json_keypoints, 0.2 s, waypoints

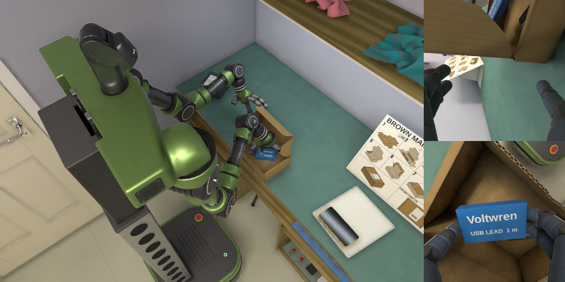R 501 -33 833, 5 0 -100, -68 74 -3, 81, tips 0 -51 145, 12 47 146, -12 47 147. L 610 138 868, 4 -94 -33, -10 32 -94, 116, tips 0 67 146, 12 -66 146, -12 -66 146. Base. Camera -48 -636 2121, 25 52 -82, 82 -57 -11
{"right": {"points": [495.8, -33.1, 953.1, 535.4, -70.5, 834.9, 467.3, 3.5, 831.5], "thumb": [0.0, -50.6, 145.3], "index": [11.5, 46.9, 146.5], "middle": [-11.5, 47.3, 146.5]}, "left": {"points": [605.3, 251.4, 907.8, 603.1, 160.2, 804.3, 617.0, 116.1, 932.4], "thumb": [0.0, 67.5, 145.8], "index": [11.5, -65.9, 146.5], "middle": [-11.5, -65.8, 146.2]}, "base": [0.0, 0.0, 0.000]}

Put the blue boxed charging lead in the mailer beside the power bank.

{"right": {"points": [505.9, -36.6, 906.9, 538.7, -67.4, 787.5, 478.1, -5.9, 786.2], "thumb": [0.0, -40.1, 145.3], "index": [11.5, 37.7, 146.4], "middle": [-11.5, 38.1, 146.4]}, "left": {"points": [605.1, 251.2, 908.3, 602.9, 160.0, 804.9, 616.8, 115.9, 932.7], "index": [11.5, -65.6, 146.6], "middle": [-11.5, -65.8, 146.7]}, "base": [0.3, 0.0, -0.001]}
